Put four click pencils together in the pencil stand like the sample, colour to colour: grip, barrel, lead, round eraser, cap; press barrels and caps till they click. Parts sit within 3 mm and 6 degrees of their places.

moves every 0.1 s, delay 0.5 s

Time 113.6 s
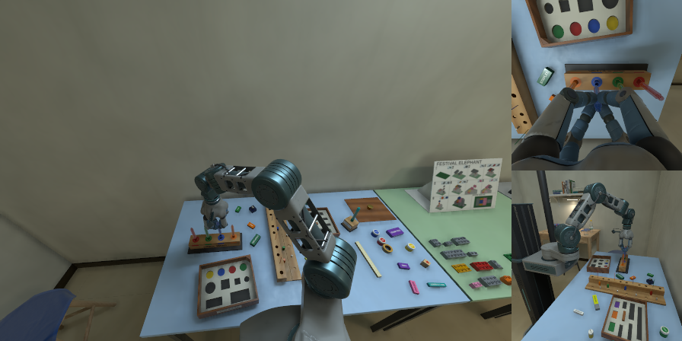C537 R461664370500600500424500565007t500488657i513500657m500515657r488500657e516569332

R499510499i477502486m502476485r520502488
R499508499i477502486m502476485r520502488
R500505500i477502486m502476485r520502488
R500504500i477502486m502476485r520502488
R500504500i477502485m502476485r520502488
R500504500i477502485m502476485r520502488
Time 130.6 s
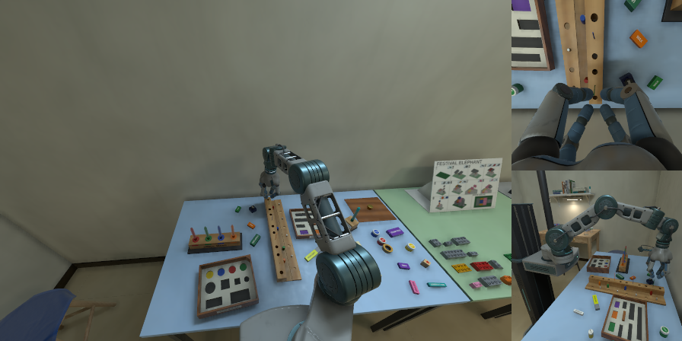C537 R522671423500600500424500565024t500478657i522500657m500521658r478500657e544585358

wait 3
R500508499
R500517499
R500519499
R500515500
R500508499
hold
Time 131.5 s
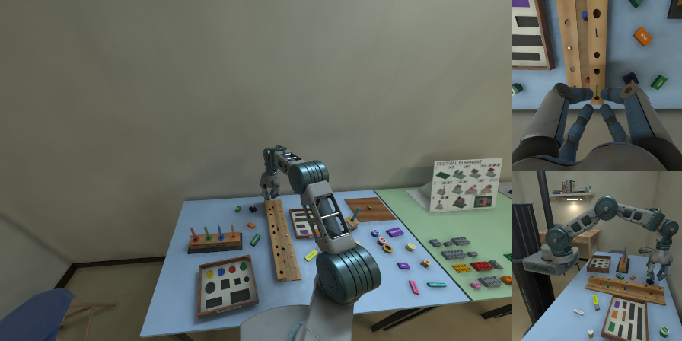C537 R523672424500600500424500565024t500478657i522500657m500521658r478500657e544586358

hold
hold
Rt500505500i495500500m500495500r505500500
hold
Rt500505500i495500500m500495500r505500500
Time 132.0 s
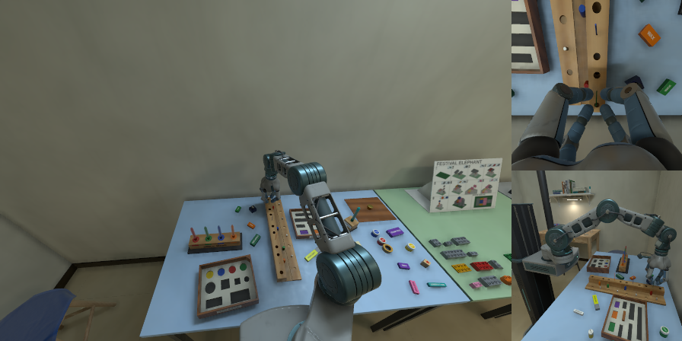C537 R523680423500600500424500565024t500478657i522500657m500521658r478500657e543588359

Rt500505500i495500500m500494500r505500500
Rt500505500i495500500m500495500r505500500
Rt500505500i495500500m500494500r505500500
Rt500505500i495500500m500494500r505500500
Rt500505500i495500500m500494500r505500500
Rt500506499i494500499m500494499r506500499
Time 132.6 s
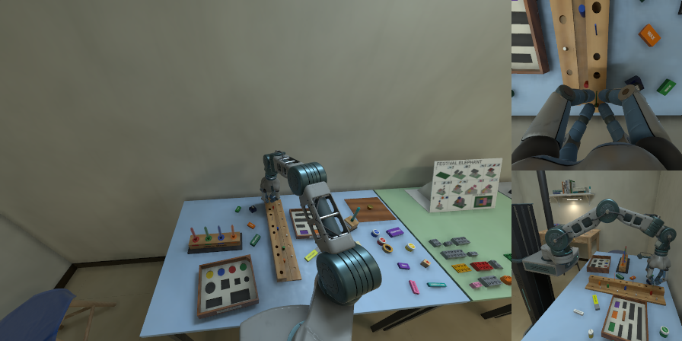C537 R523680423500600500424500565014t500483657i517500658m500516658r483500657e543588359

Rt500504499i495500499m500496498r505500499
Rt500506497i492500496m500491496r508500496
Rt500506497i491500496r508500496
Rt500510495i485500492m500485492r514500492
Rt500514492i479500488m500478487r521500488
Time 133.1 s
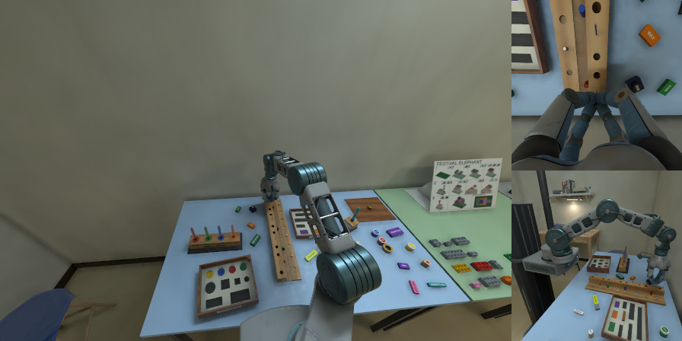C537 R523679423500600500424500565003t500489659i512500659m500511659r488500659e543588359

Rt500515491i478500487m500478486r522500487
Rt500514492
Ri484500490m500480488r518500489
R500498500t500511494i486500491m500482489r516500490
R500489500t500509495i489500493m500485491r513500492
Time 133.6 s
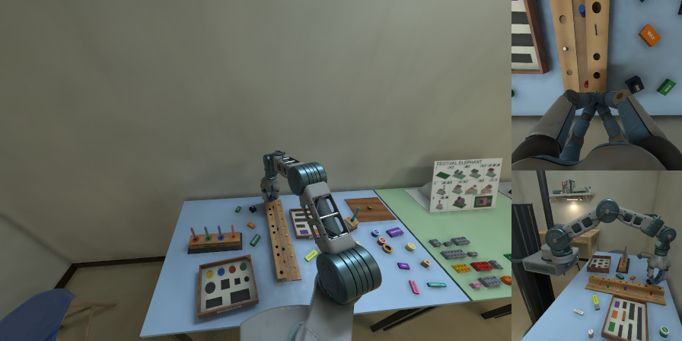C537 R523679423500600500424500565000t500490658i511500659m500510659r489500659e543588359

R499477500t500508496i491500495m500487493r511500494
R494464496t500507497i492500496m500488494r510500495
R486457490t500506497i493500496m500489494r508500496
R474463481i493500497m500490495
R465472475t500506497i494500497r507500496e488484482
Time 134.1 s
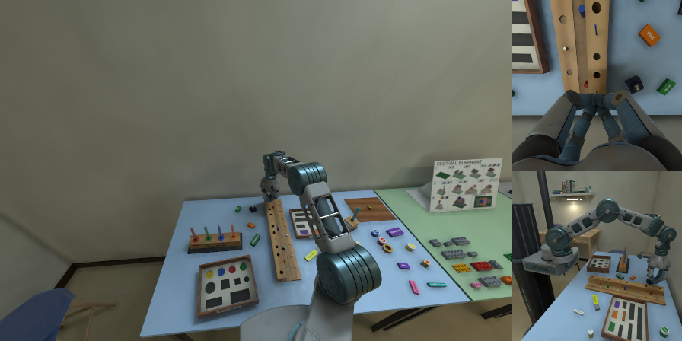C537 R523678423500600500424500565000t500492657i507500657m500508658r492500657e544587359

R460481471e486488482
R458485470t500505497i494500497m500490495
R457488468m500491495
R456488468i495500497r506500497
R457488469
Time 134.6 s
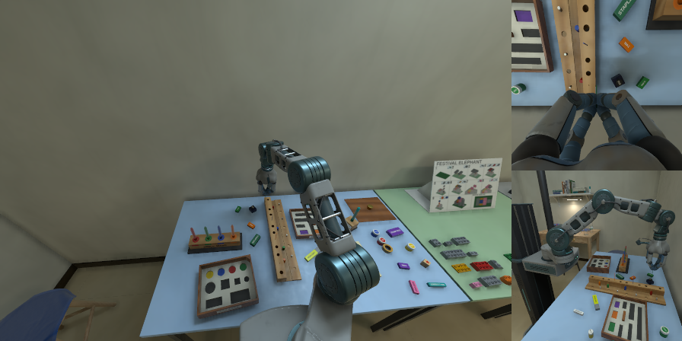C537 R513660416500600500424500565000t500492658i508500658m500508658r491500658e540578351

R457488469
R457489469
R457489469
R457488469
R458488469
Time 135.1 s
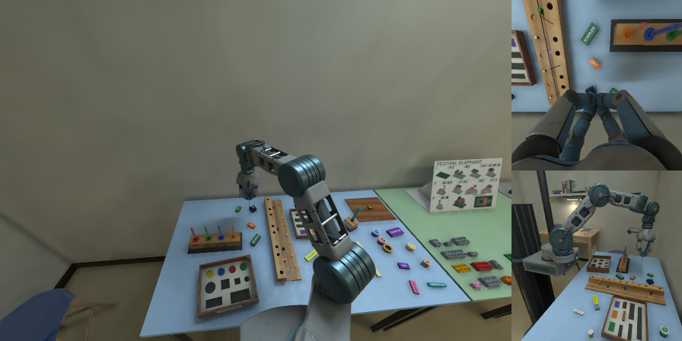C537 R490652400500600501424500565000t500492658i508500657m500508658r491500658e531571342

R457488469e478502491
R457489469
R461490471
R466492475
R476497483
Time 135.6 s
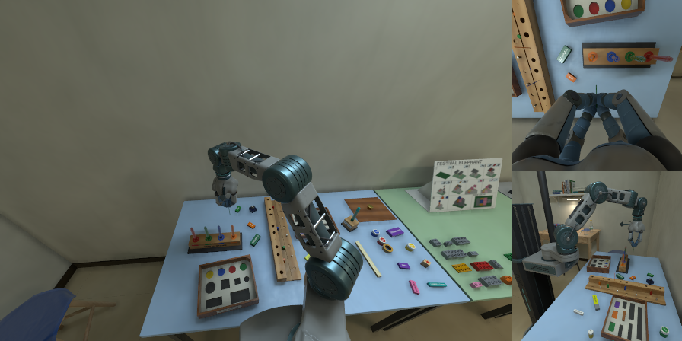C537 R467646383500600500424500565000t500492658i508500657m500508658r491500658e520569336

R485503490
R493503496
R498501498i496500498
hold
hold
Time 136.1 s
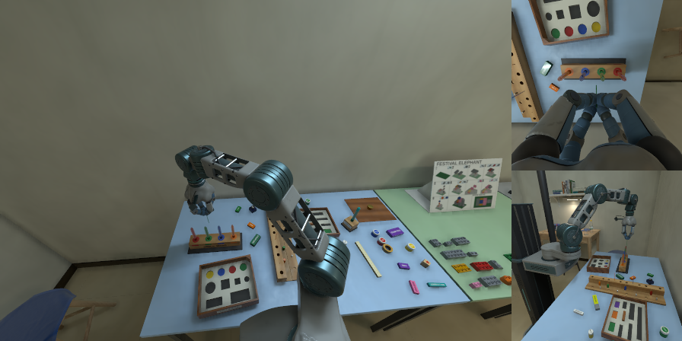C537 R448642370500600500424500565000t500492658i508500657m500508658r491500658e509570332

hold
hold
hold
hold
hold
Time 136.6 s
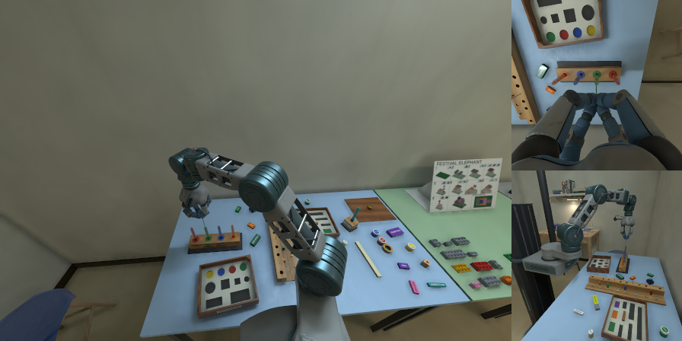C537 R446643368500600500424500565000t500492658i508500657m500508658r491500658e508570331

R500506501
R499513501
R499520501
R500524500
R501525500
R501524500
R500522499
R500518499
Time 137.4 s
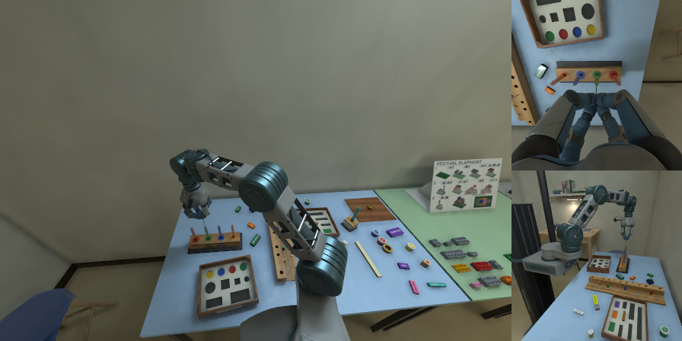C537 R446646369500600500424500565000t500492658i508500657m500508658r491500658e507572332

R501513500
R501509500
R500505500
hold
hold
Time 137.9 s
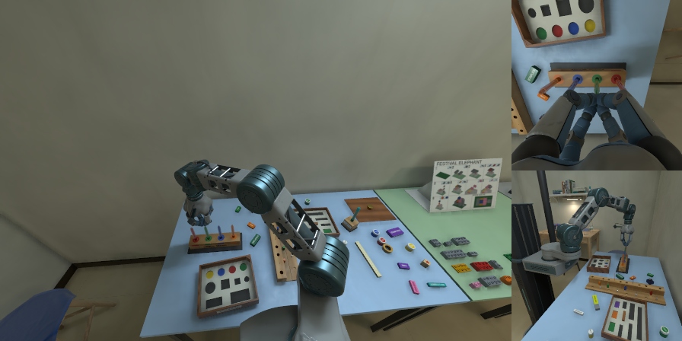C537 R446659368500600500424500565000t500492658i508500657m500508658r491500658e506575333

Rm500490495
Rt500504498i497500499m500492496r505500498
Rt500501500i499500500m500497499r502500500
Rt500499500i501500500m500501500r499500500
Rt500497500i503500500m500503500r497500500
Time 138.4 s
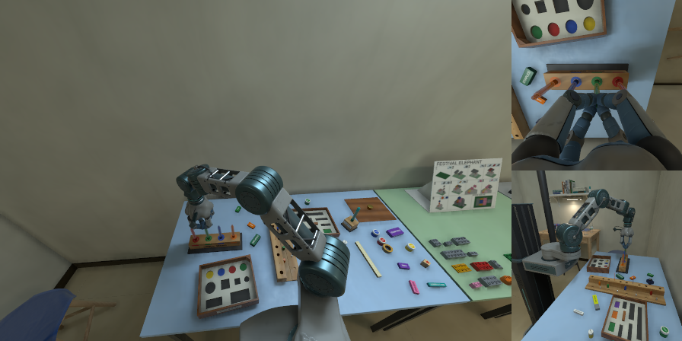C537 R446662368500600500424500565000t500492658i508500657m500508658r491500658e506575333

Rt500495499i505500499m500505499r495500499
Rt500486499i513500499m500515498r487500499
Rt500489500i510500500m500511499r490500500
Rt500493500
Rm500502500
Ri501500500r499500500
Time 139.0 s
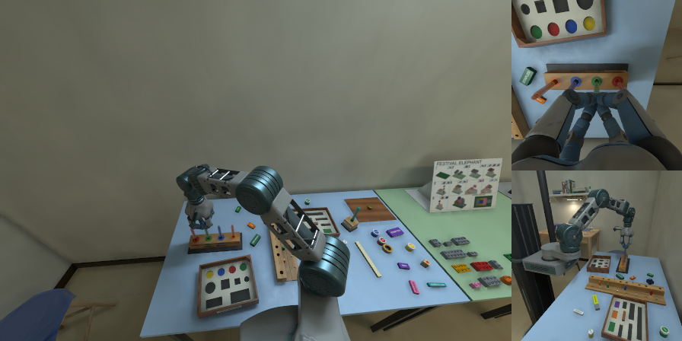C537 R446662368500600500424500565003t500489658i511500658m500511659r489500658e506575333

R501498500
R505490501
R512482504
R528483510
R544490515e534491500
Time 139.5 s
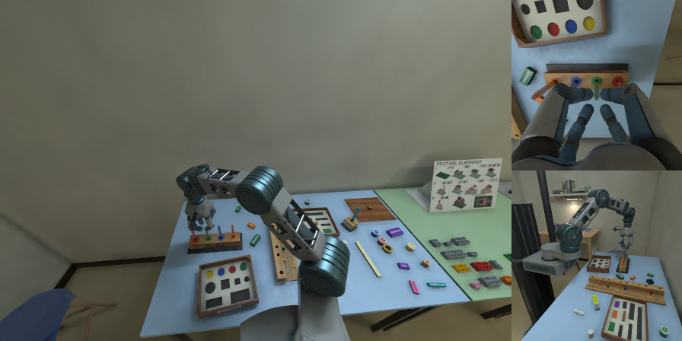C537 R446662368500600500424500565024t500478657i521500658m500522657r479500658e506575333

R551498518
R553504518
R551508518
R552509518
R552509519
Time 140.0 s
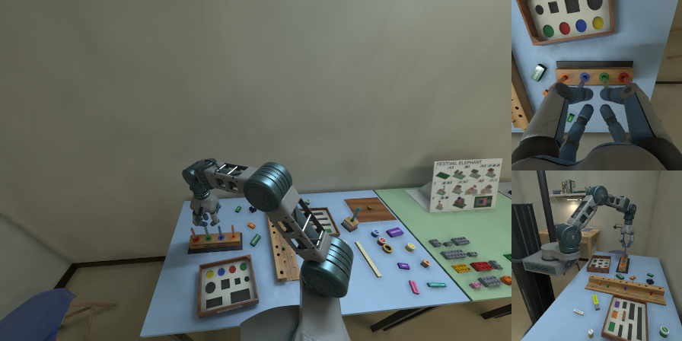C537 R457656372500600500424500565024t500478657i521500658m500522657r478500658e515571333

R552509518
R551510518
R552509519
R552509519e527503503
R551510518
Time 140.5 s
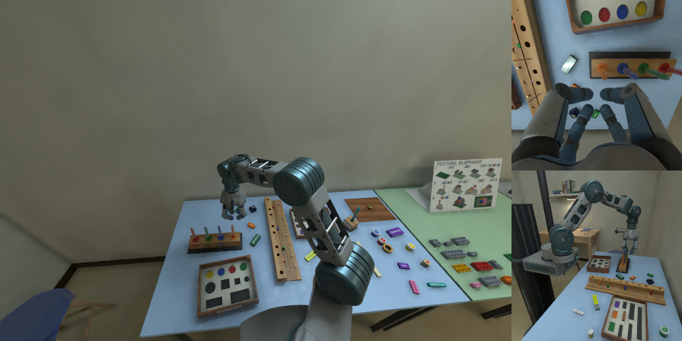C537 R485660382500600500424500565024t500478657i521500658m500522657r478500658e532568334

R546512515
R539514513
R526516510
R514515505
R505509502
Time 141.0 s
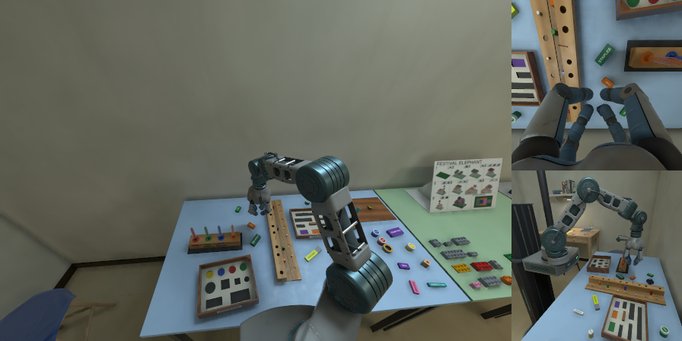C537 R512665392500600500424500565024t500478657i521500658m500522657r478500658e546568336

R501503500
hold
hold
hold
hold
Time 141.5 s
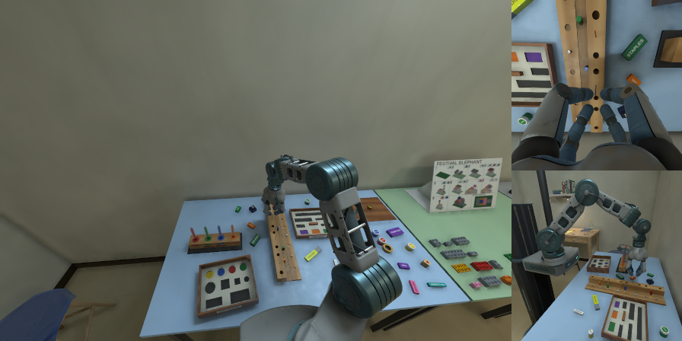C537 R525672396500600500424500565024t500478657i521500658m500522657r478500658e551571339

hold
R500508500
R500516500
R500518500
R500514500
R500509500
R500503500
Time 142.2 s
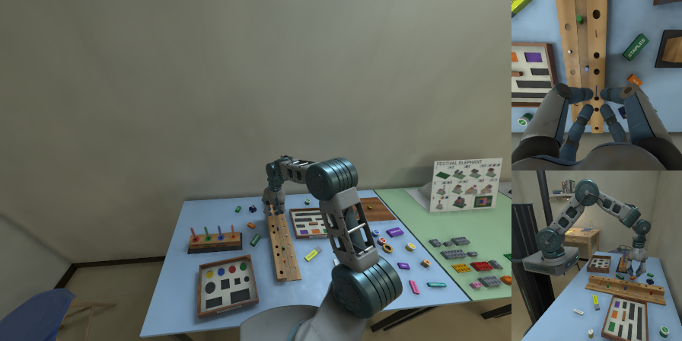C537 R525672396500600500424500565024t500478657i521500658m500522657r478500658e551571339

hold
hold
Rt500505500i495500500m500495500r506500500
hold
Ri495500500m500495500
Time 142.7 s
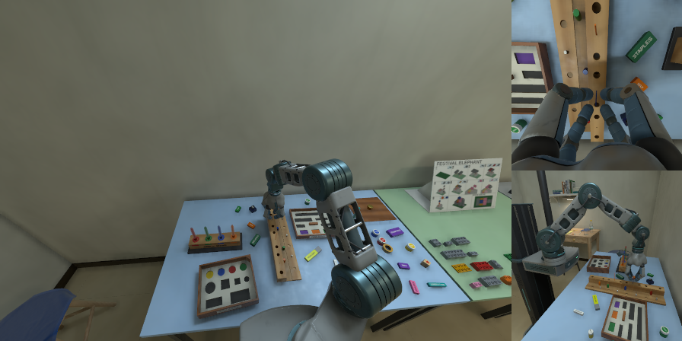C537 R525680396500600500424500565024t500478657i521500658m500522657r478500658e550574341

Rt500505500i495500500m500495500r506500500
Rt500505500i495500500m500495500r506500500
Rt500505500i495500500m500495500r506500500
Rt500505500i495500500m500495500r506500500
Rt500505500i494500500m500495500r506500500
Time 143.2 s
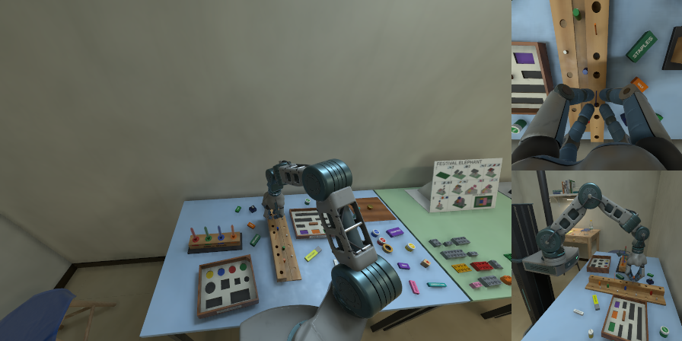C537 R525679396500600500424500565017t500482657i518500658m500518658r483500658e550574341

Rt500506500i494500500m500494500r506500499
Rt500503499i497500499m500497499r504500498
Rt500506497i492500496m500491496r510500495
Rt500507496i491500495
Rt500507497m500491496
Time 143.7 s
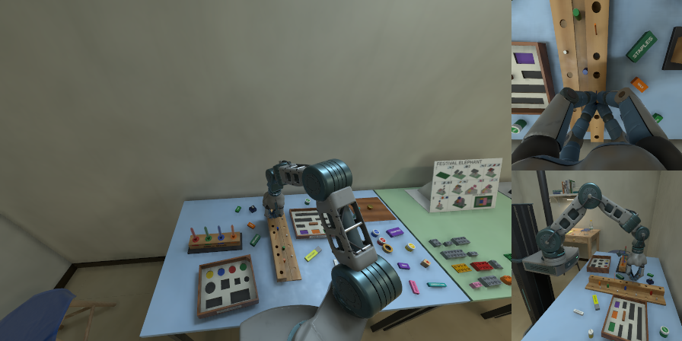C537 R525679396500600500424500565006t500488658i512500658m500513658r489500659e550574341

Rt500506497i490500495m500491496r510500495
Rt500510495i483500491m500485491r517500491
Rt500513493i479500488m500480488r521500488
Rm500481488
R500494500t500510494i483500490m500485491r517500490
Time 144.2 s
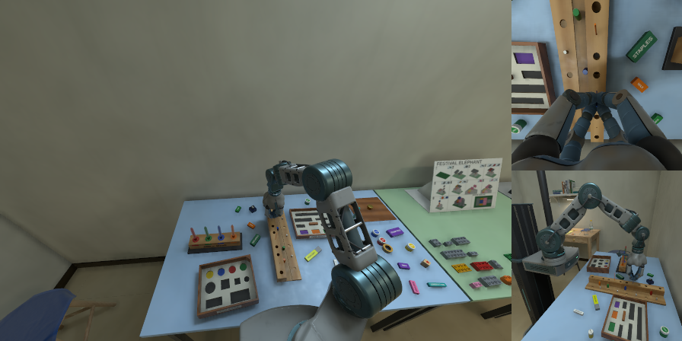C537 R525679396500600500424500565000t500491658i509500658m500509658r492500658e550574341

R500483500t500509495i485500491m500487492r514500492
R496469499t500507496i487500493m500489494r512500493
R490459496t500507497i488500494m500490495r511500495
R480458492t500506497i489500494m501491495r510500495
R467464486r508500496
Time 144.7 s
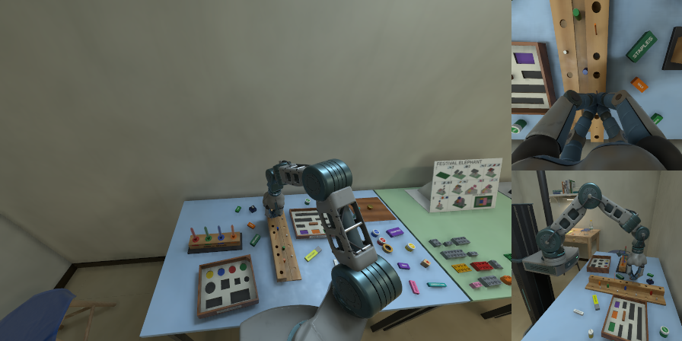C537 R525679396500600500424500565000t500492657i509500658m500507657r494500658e550573341

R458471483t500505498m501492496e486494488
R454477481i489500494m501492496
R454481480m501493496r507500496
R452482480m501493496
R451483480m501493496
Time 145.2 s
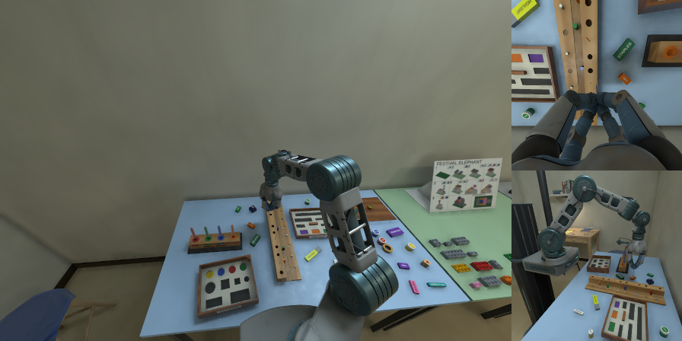C537 R516660392500600500424500565000t500492658i510500659m500508658r494500658e548566334

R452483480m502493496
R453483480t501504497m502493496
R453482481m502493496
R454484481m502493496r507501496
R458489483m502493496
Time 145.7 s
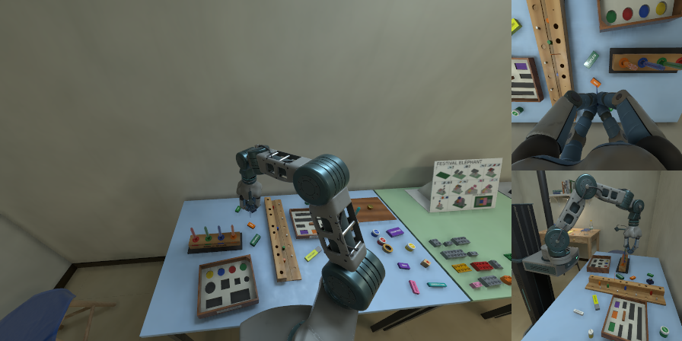C537 R492649382500600500424500565000t500492658i510500659m500508658r494500658e538564330

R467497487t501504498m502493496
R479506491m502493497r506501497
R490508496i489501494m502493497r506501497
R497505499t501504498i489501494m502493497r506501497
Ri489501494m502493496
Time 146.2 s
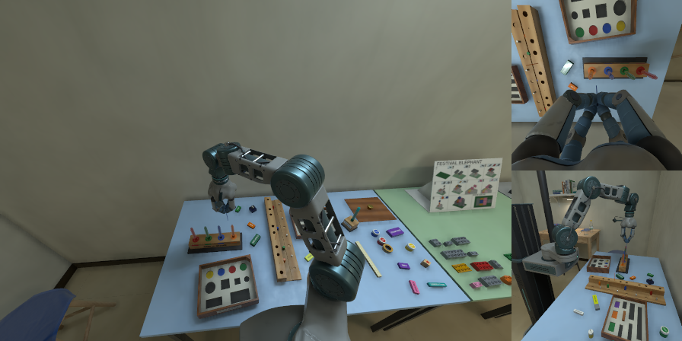C537 R467640372500600500424500565000t500492657i510500659m500508657r494500658e524564329

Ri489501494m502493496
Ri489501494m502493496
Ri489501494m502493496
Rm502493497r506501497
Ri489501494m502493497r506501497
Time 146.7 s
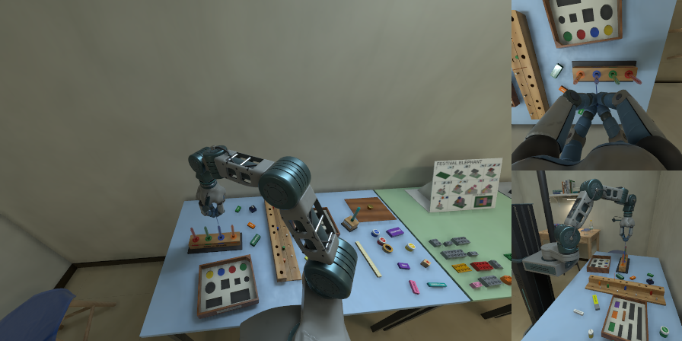C537 R461643370500600500424500565000t500492657i510500659m500508658r493500658e520565329

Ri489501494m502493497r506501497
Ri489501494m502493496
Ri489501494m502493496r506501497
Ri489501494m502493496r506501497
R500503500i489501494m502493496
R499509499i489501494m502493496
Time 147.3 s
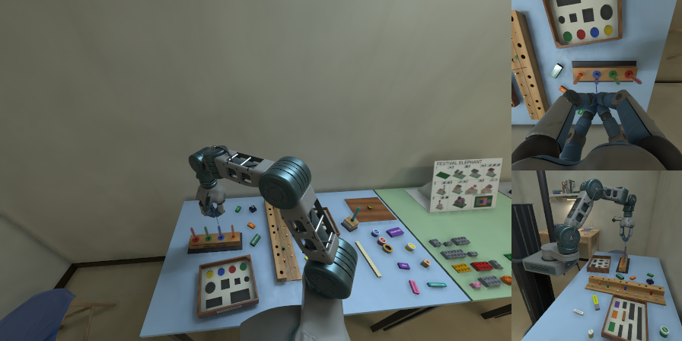C537 R461643370500600500424500565000t500492657i510500659m500508658r493500658e520565329

R499516499i489501494m502493496r506501496e499507502
R500522500i489501494m502493496r506501496
R502524501i489501494m502493496r506501496
R501525501i489501494m502493496r506501497
R500523500i489501494m502493496r506501497
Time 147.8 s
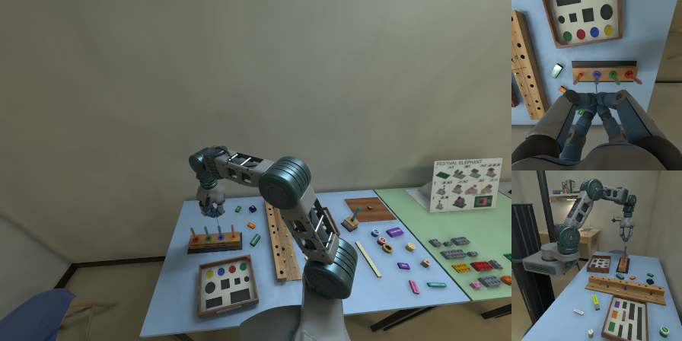C537 R461644369500600500424500565000t500492657i510500659m500508658r493500658e520566329

R501520500m502493496r506501497
R501516500m502493496r507501497
R501511500m502493496r507501497
R501507500m502493496r507501497
Rm502493497r507501497
